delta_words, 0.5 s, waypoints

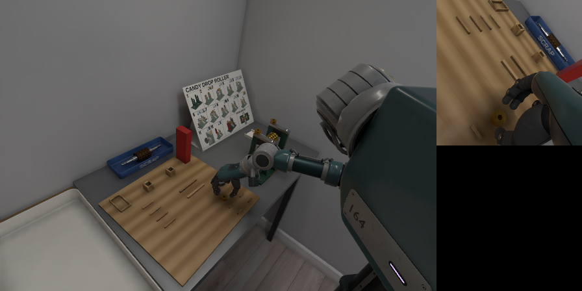R 94 656 588, 0 100 0, -96 0 26, 36, tips 15 21 124, 24 72 125, 6 72 125, -10 41 66, -21 39 59. Base. Camera 703, 6 60 80, 99 -11 0

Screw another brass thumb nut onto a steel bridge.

R down 19 near 2 close 12t500506500i500493500m500492500r500500499l500500500 B500500500
